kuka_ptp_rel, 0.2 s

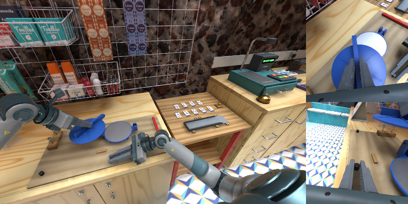R joints 12 27 -23 123 -110 61 -34, 509 -18 29, 29 88 -37, 95 -31 0, 15. L joints 63 29 -49 113 -114 86 14, 644 40 164, 35 -49 -80, -81 -58 1, 14. Torso joints 695. Base. Camera 134 -41 584, 72 -38 -57, -47 -88 0

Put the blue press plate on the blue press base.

R: GRIP(0.3)
L: PTP_REL {A1 2.94, A2 -6.13, A3 -1.66, A4 -10.59, A5 7.94, A6 -0.33, A7 -14.91}
L: GRIP(0.0)
